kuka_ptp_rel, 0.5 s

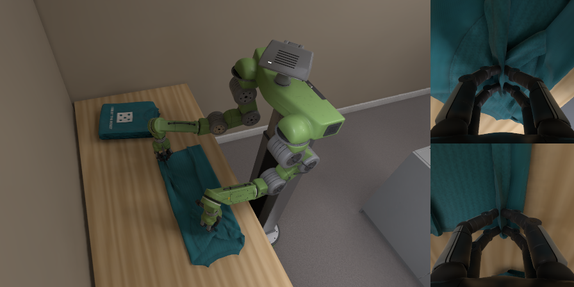R joints 10 -20 80 40 48 -132 39, 469 -266 830, -8 1 -100, 100 0 -8, 0, tips 19 -12 147, 18 4 147, -18 6 147, -18 -9 147. L joints 3 -50 86 68 55 -139 78, 369 206 841, -6 -4 -100, -88 -46 7, 0, tips 18 6 147, 18 -9 146, -18 -8 147, -18 7 147. Torso joints 686. Base. Camera 682 754 2100, -31 -60 -74, -92 37 8

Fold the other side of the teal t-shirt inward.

R: PTP_REL {A1 0.33, A2 -4.44, A3 0.10, A4 5.69, A5 -2.00, A6 3.93, A7 -2.77}
L: PTP_REL {A1 -1.07, A2 -3.80, A3 -2.87, A4 7.79, A5 -4.50, A6 4.33, A7 -2.48}
